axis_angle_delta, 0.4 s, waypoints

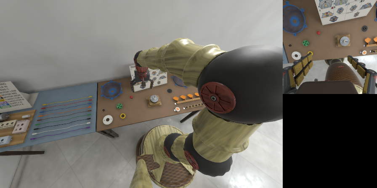R 447 113 336, 0 -1 -100, 0 -100 1, 123. Base. Camera 42 182 941, 51 -8 -86, -15 -99 0

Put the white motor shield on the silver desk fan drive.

position: -4.3 14.9 -6.1; rotation: 0.98 -0.02 0.19 0.7; gripper: 11.0
base: 0.0 0.0 0.0
